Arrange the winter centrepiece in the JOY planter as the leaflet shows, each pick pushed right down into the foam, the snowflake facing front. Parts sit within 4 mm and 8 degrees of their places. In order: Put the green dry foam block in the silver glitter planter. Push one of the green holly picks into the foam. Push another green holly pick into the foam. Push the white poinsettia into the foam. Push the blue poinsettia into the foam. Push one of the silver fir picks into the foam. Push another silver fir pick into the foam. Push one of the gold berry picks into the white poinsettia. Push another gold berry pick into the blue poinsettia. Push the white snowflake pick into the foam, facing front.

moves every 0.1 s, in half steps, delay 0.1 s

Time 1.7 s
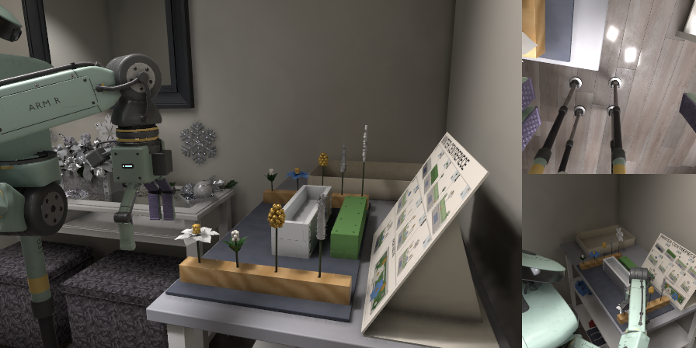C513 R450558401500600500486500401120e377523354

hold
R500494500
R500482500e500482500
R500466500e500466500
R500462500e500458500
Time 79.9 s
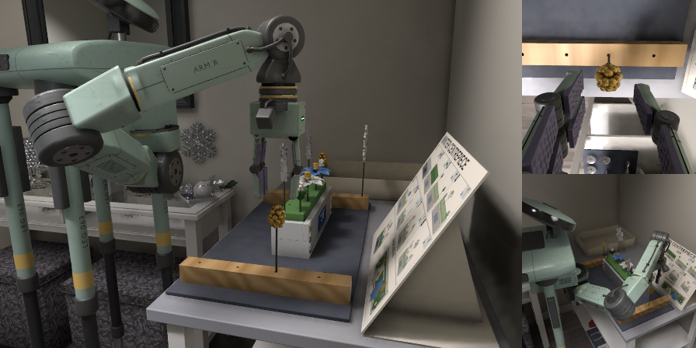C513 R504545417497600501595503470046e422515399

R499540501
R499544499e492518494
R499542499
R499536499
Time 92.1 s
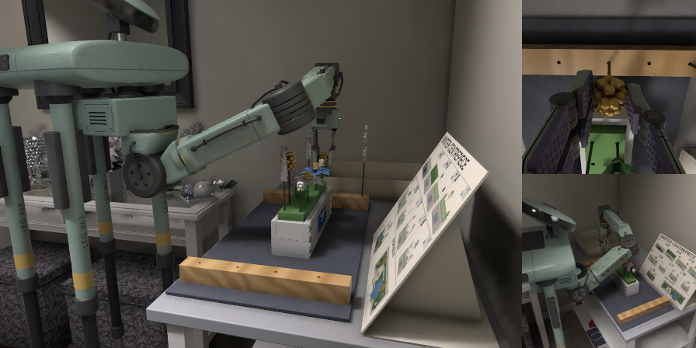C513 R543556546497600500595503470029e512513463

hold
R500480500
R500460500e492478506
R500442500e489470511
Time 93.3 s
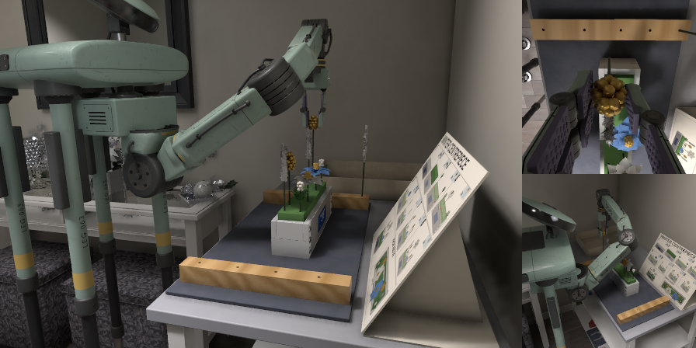C513 R530527535499600500595501470029e503502455

R456480417499502501500e467500425
R489496421499500501500e477512438
R517512432e486520449
R521530456499500501500e486514463
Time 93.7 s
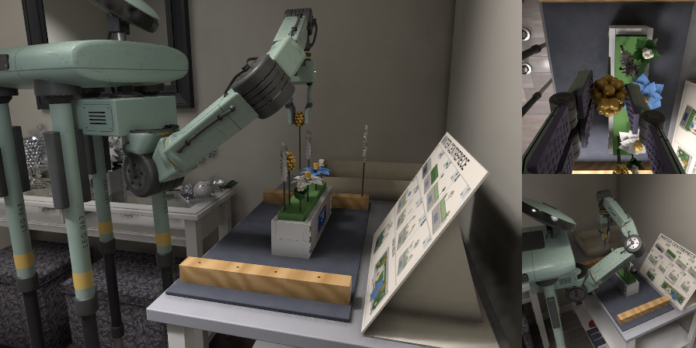C513 R523524519500600501595500469029e498504441

R511534480e489506477
R501522496
hold
R500502500
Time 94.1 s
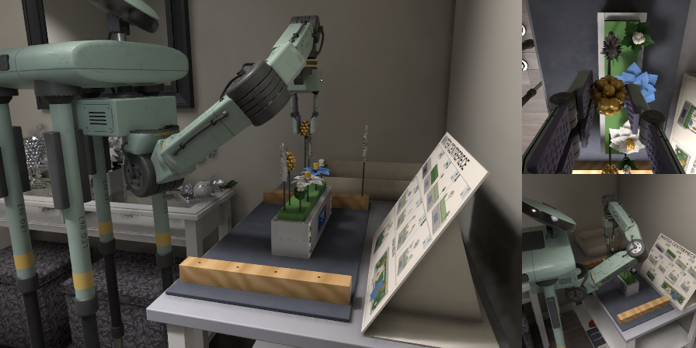C513 R526529515500600500595500469029e496505438

hold
hold
hold
R501506493
R501512487501500499500
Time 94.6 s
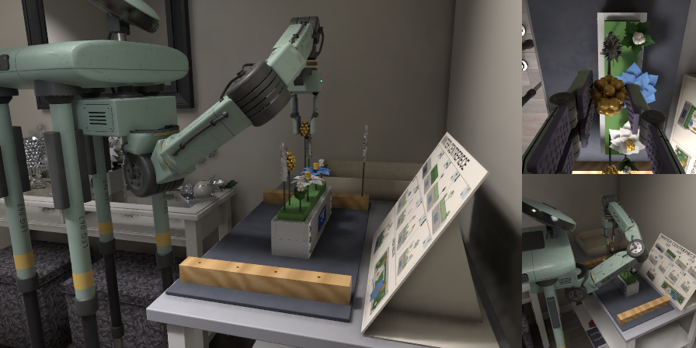C513 R526530515500600500595500469029e496505438

R501514487
R500512494
R500512500
R501516501
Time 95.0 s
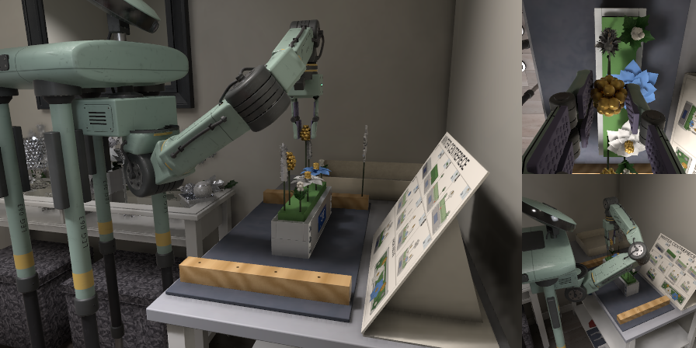C513 R526533513500600500595500469029e496507436

R500526500
R500534500
R500538500
R500538500
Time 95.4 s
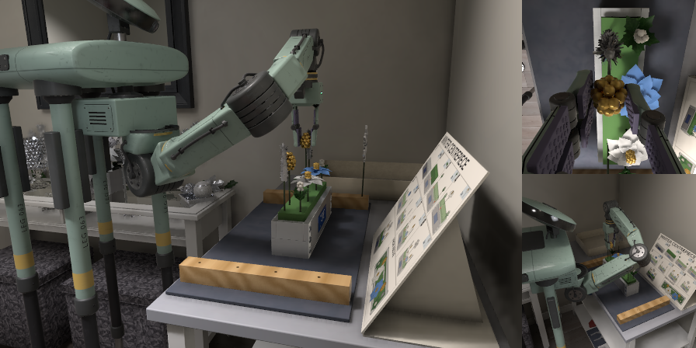C513 R526539513500600500595500469029e497510434

R500534500e500512492
R500524500e499506493
R500514500
hold
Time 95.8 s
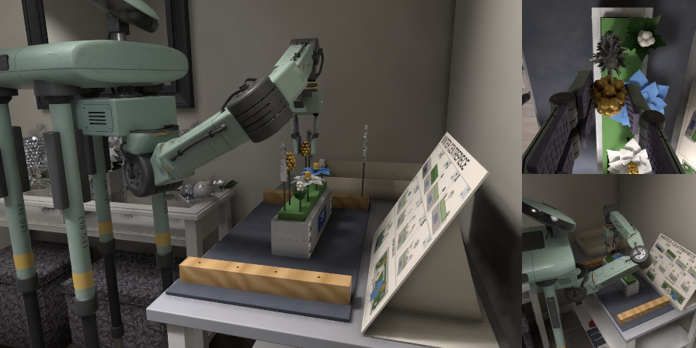C513 R526543513501600501595499469029e497512433

R500502500
R500494500
R500492500
hold
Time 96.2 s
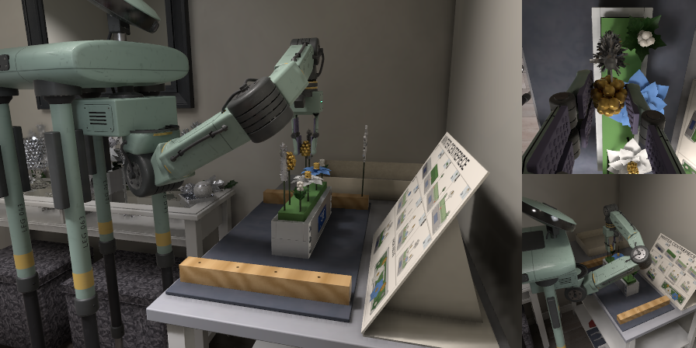C513 R526542513500600501595500469029e497512433

hold
hold
R500502500
R500506500500500500517
R500506500
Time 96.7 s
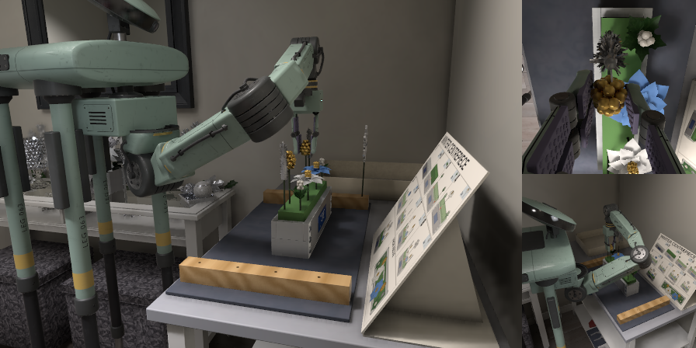C513 R526542513500600501595500469030e497512433

hold
hold
hold
hold
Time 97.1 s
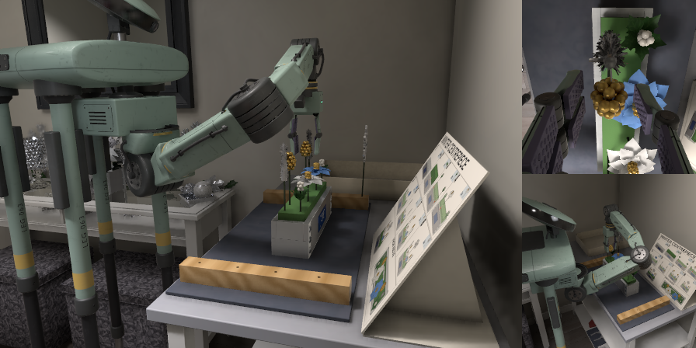C513 R526543513500600501595500469046e497512433

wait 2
R500480500
R503456500499500501482
R520438497e499468524
R544436493497500503500e504468535
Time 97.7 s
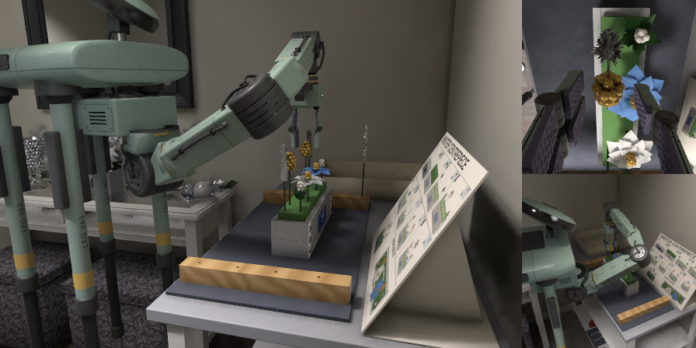C513 R528533513500600500595500469036e497508435

R576458489494500503500e516480544
R600484490493500504500e528496551
R610504503494500503500e537502562
R609512518494498503500e535498575
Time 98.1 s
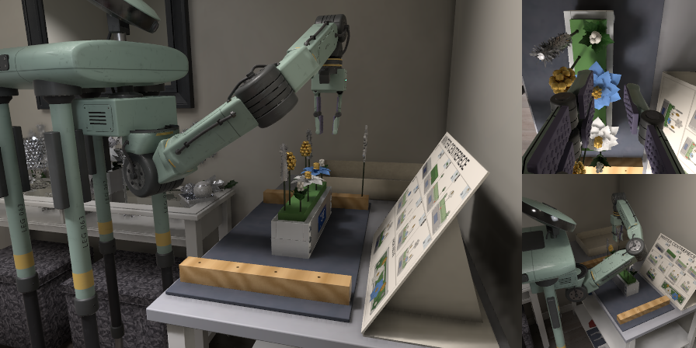C513 R546529512496600497595503469028e502506446

R600516535493498501500e534496590
R591518545494500500500e531496596
R569516544496500499500e524498583
R548510531e514498559
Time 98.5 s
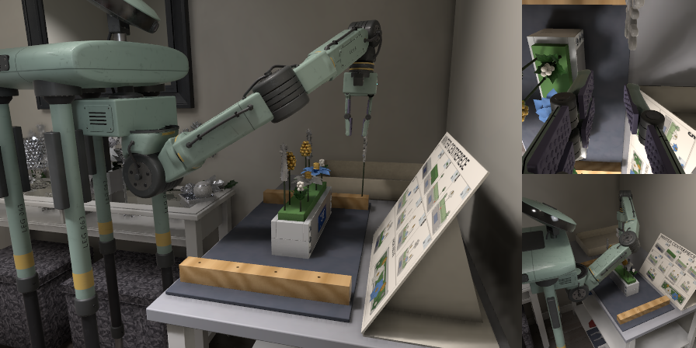C513 R564532520493600493595504470028e509506465

R525506517497500497500
hold
hold
hold
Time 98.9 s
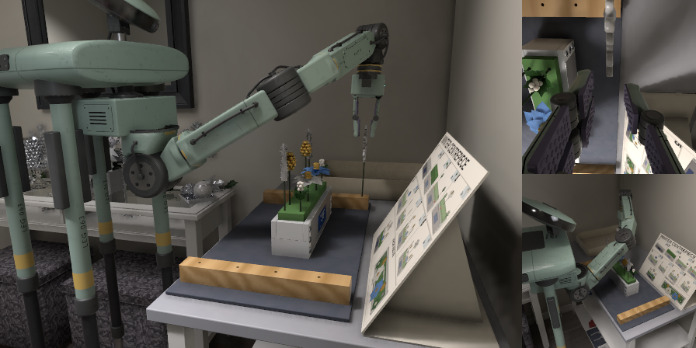C513 R567533522494599492595503470028e510506469

R503512511
R507522524
R511532534
R511536540
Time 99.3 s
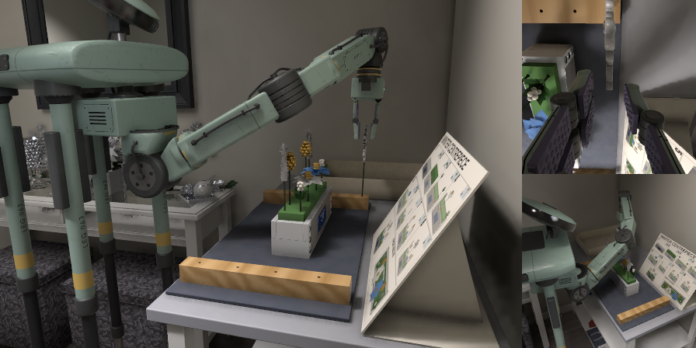C513 R569537526494600492595503470028e511508472

R511540540
R511540542
R511536540e509514528
R510528533e504510524
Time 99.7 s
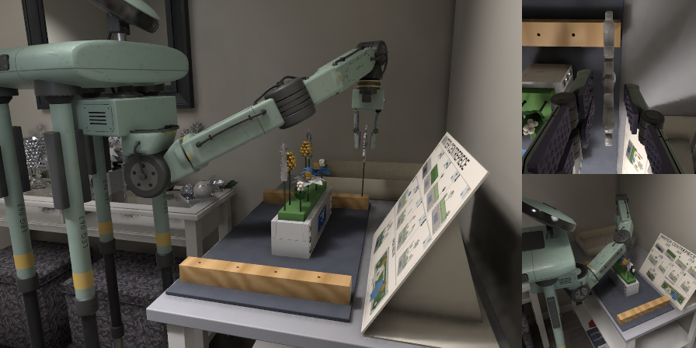C513 R571545534494599492595503470028e514512478

R504516518
hold
R500500500
R500498500500500500472
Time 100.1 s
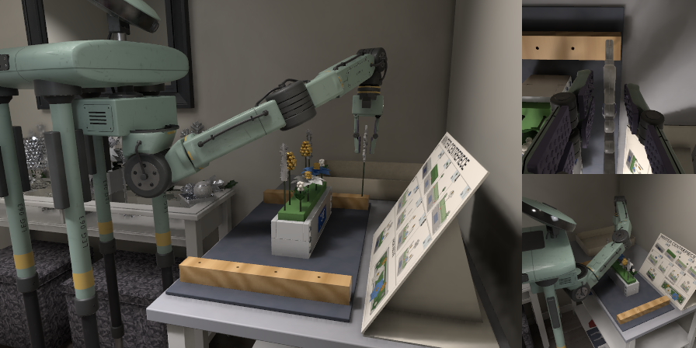C513 R572547537494600492595503470028e514513480

hold
hold
hold
hold
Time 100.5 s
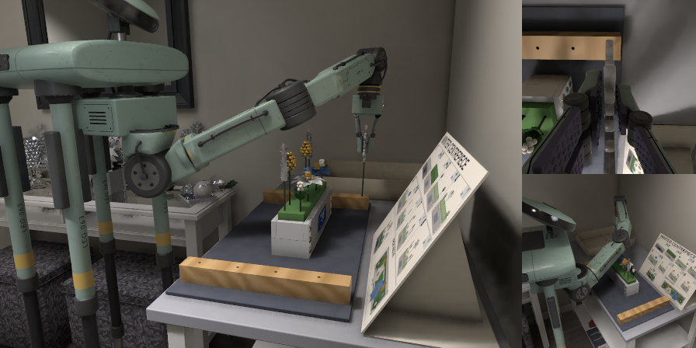C513 R572547537494599492595503470005e514513481

hold
hold
hold
hold
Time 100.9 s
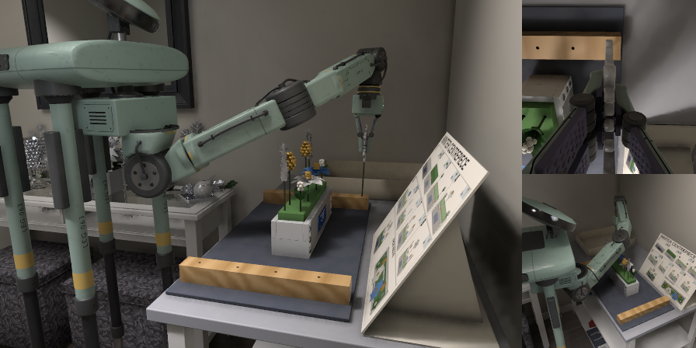C513 R572547537494599492595503470005e514513480

hold
R500478500
R500456500
R499442501501506499500
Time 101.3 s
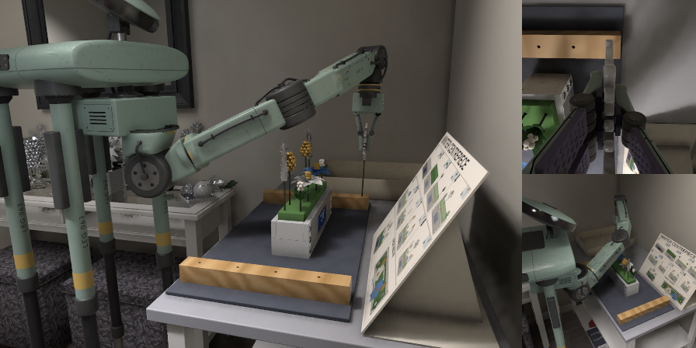C513 R572543537494600492595503470005e514511482

R492444500500514500500e484468524
R469460503499532501500e482468499
R441474506496550501500e484472470
R422486507496564501500e486476449
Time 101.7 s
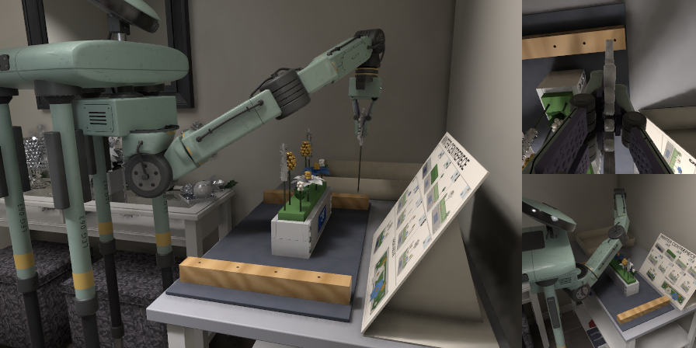C513 R565534537493599492586502450005e510505482

R414492507497570503500e483474446
R407492509499574504500
R400488510497578506500e486488449
R400480510499576507500e496504456
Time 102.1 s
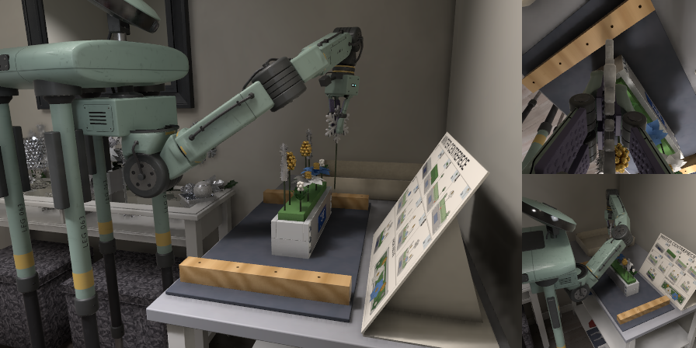C513 R547532539489599495550501413005e506500471

R398480509499576507500e499510456
R404478500499576507500e493506453
R408476490500578506500e490504448
R418476475500576506500e487508439
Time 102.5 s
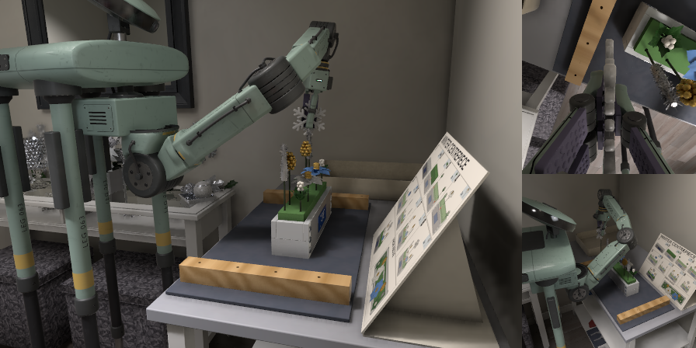C513 R526527540485599502498502400005e505501461

R428478459501576507500e482510431
R438478443501576507500e476516419
R445476428501578507500e463512410
R455478418501576507500e457516407
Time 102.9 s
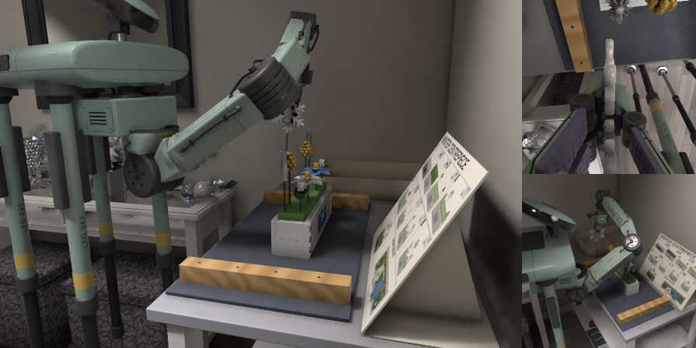C513 R513523529486598511446502416005e499503445

R462480411503576506500e440512401
R472486410503574506500e424504404
R483490410501576504500e411498408
R496494405503578503500e405500414
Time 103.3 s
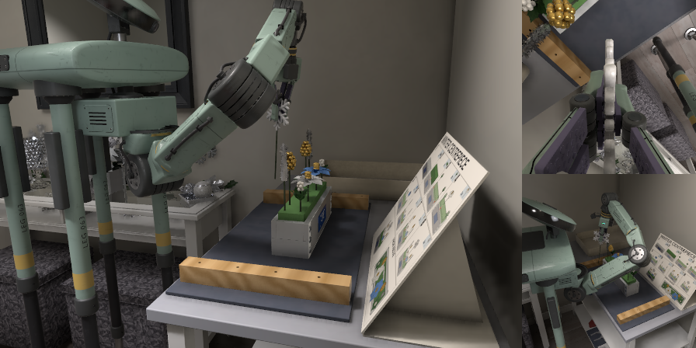C513 R507519510491598520410501456005e484504425

R507498405503574503500e404504424
R521504411503574503500
R532506419504574501500
R538506439503562500500
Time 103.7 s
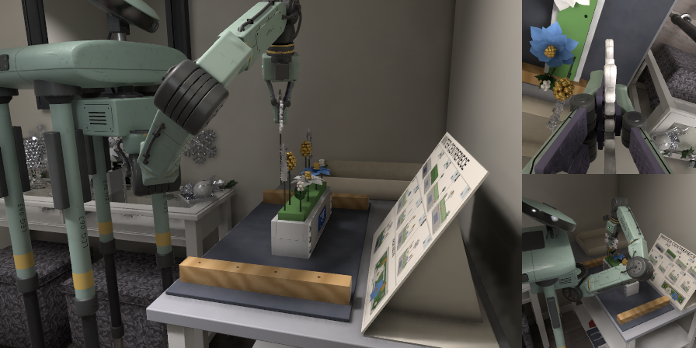C513 R510520492502597525400500509005e465505411

R538506459501548499500
R524504479500528500500
hold
hold
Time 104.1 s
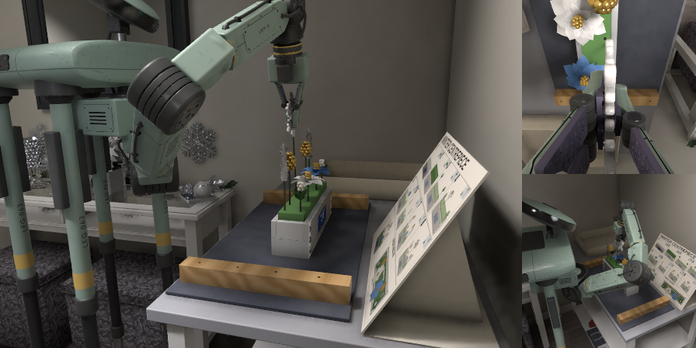C513 R515521486508597525405500531005e460504410

hold
hold
R506500517490500504500
R513498533480500506500
R518500538476500507500
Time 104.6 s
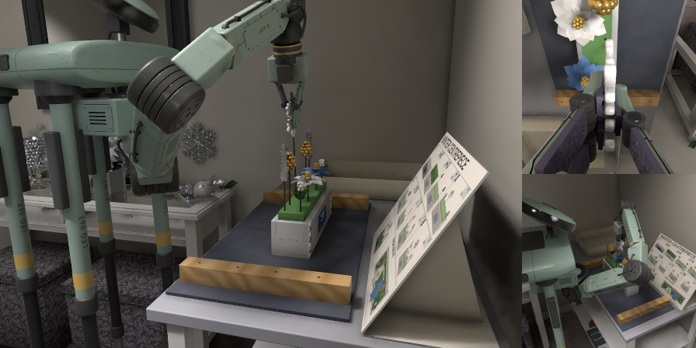C513 R516521488506598521405499531005e463499414

R518504530480500506500e542468548
R511510514489500503500e531494523
R506512503496500501500
R503512497
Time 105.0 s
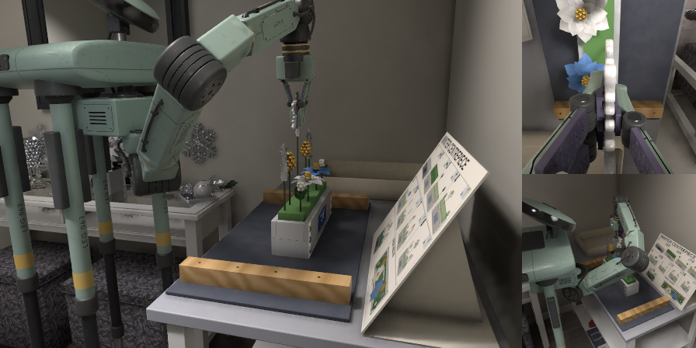C513 R519522493502600508405500531005e469496420

R500512497
R500516500
R500518500
R500526500
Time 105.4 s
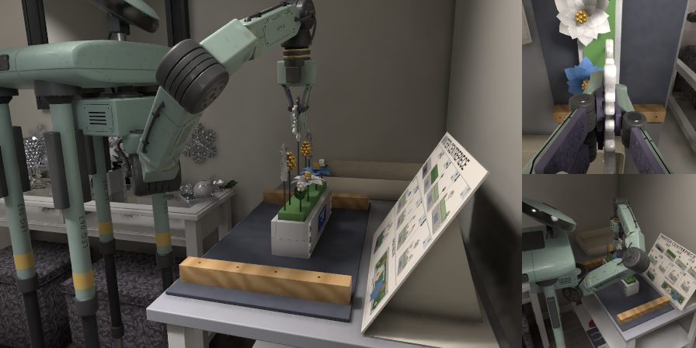C513 R519525493502600508405499531005e469497419

R500534500
R500536500
R500534500
R500528500
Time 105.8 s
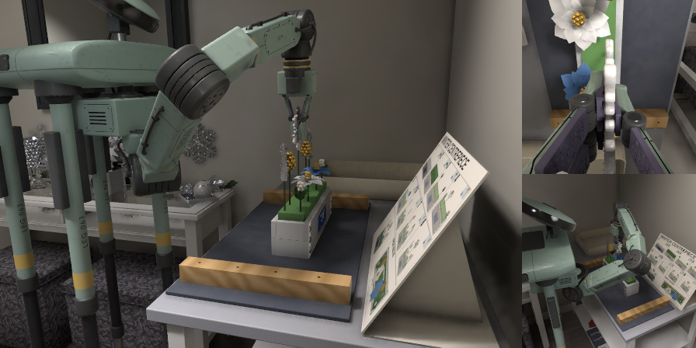C513 R519531493502600509405499531005e469500417

R500522500
R500516500
R501514501
R503506500
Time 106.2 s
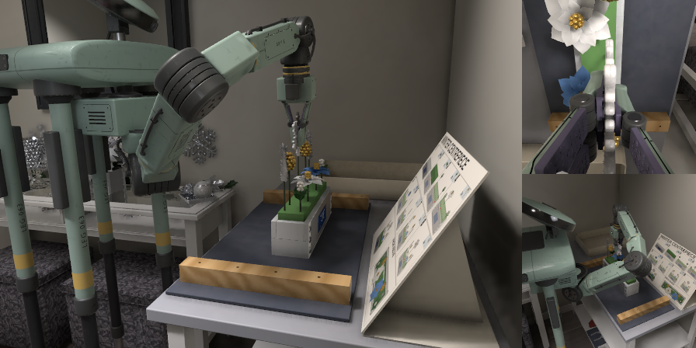C513 R519533493503600509405500531005e469500417

R501496501
R501494501
hold
hold
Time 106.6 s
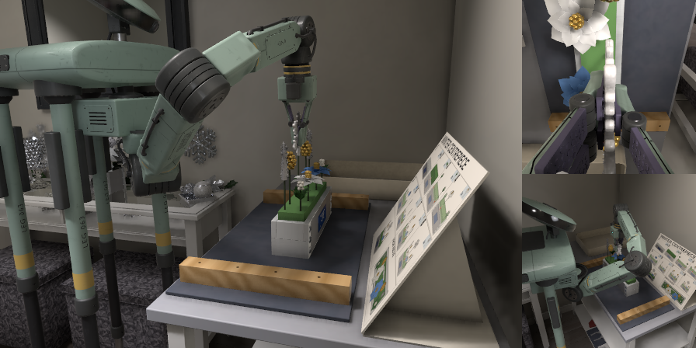C513 R519533493502600508405499531005e470500417

hold
R500502500
R500506500501500499522
R500506500
hold
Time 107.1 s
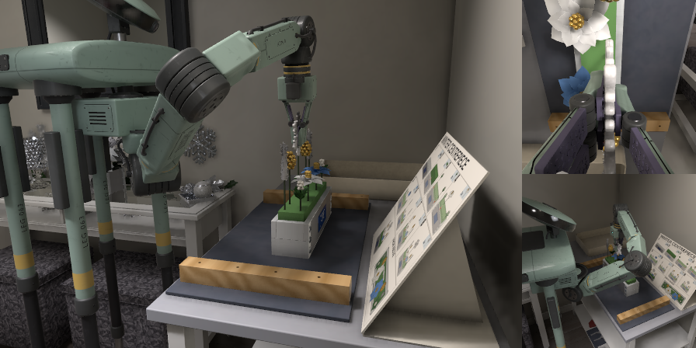C513 R519533493502600509405500531006e469500417

hold
hold
hold
hold
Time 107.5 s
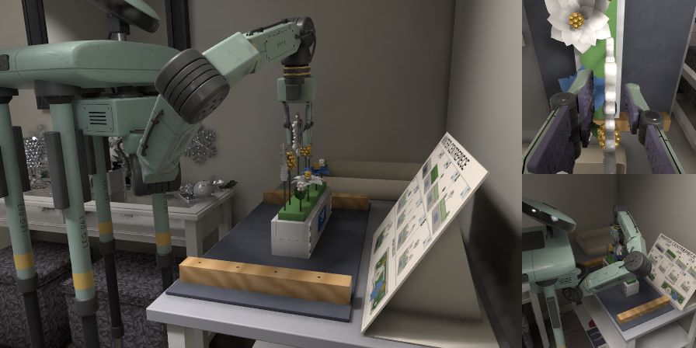C513 R519534493503600509405500531028e469501417

hold
R493490482503500500512
R487476459504500499500
R480462435507500499500
R472454421508500497500
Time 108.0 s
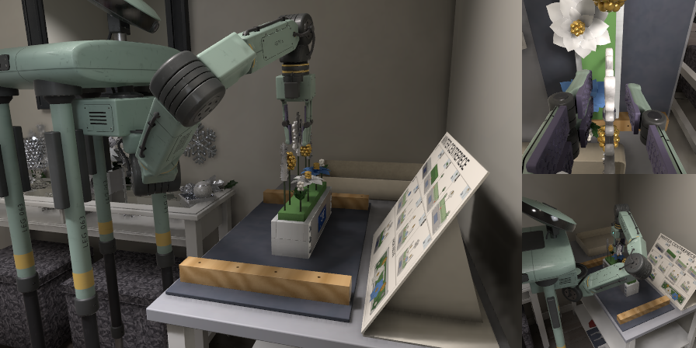C513 R518530488503599511405500531036e464503412

R456454419508500494500
R438460429507500490500e405514462
R414480459503500486500e384504469
R394498487500500483500e381508475
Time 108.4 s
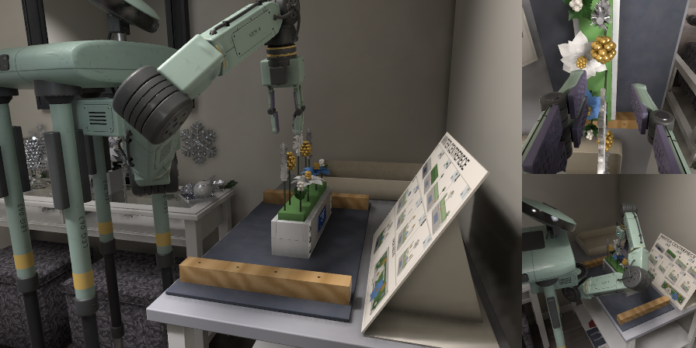C513 R507522472509598517405504531040e446507404

R385510504499500482500e373510486
R383512507499502482500e357512496
R385512507499502482500e356518506
R394510507499500484500e361524514
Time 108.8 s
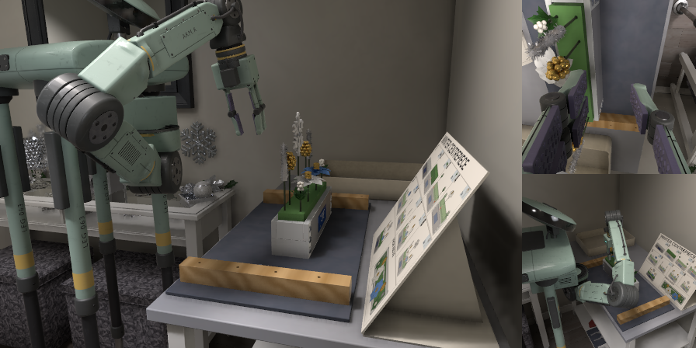C513 R484523473524596516407518532040e417510402

R417510507500500489500e393528514
R443508506500500492500e424524514
R472504503e459512510
R490502501
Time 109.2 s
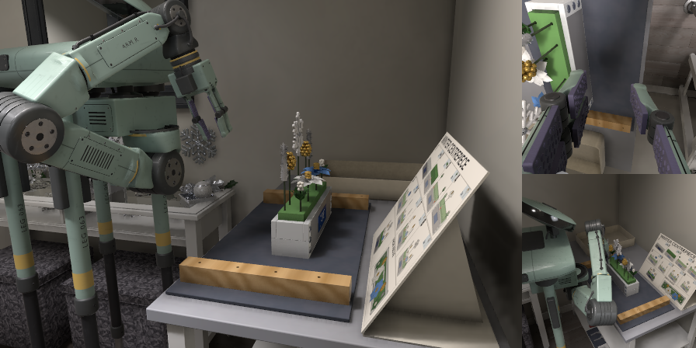C513 R468525474533593514409527532040e399515405

hold
R500500500
hold
hold
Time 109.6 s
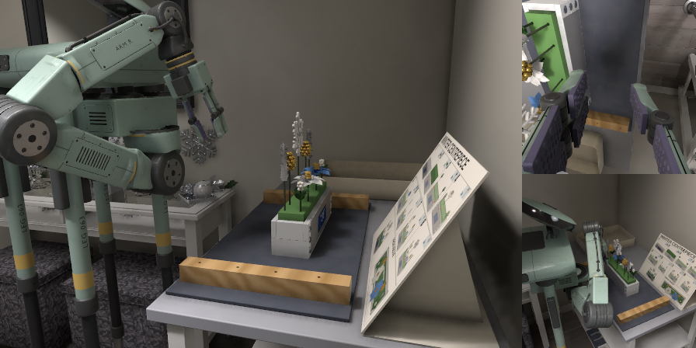C513 R468525474532593515409526532040e400515405

hold
hold
hold
hold
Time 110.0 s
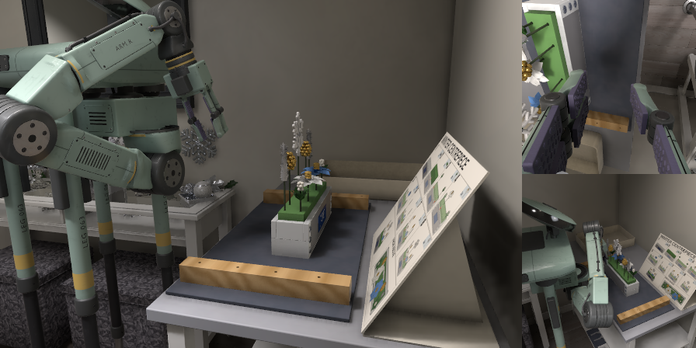C513 R468525474532593515409526532040e400515405

hold
hold
hold
hold
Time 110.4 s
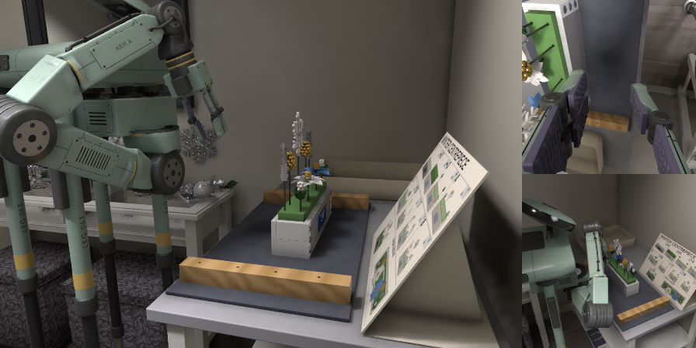C513 R468525474532593515409526532040e400515405

done
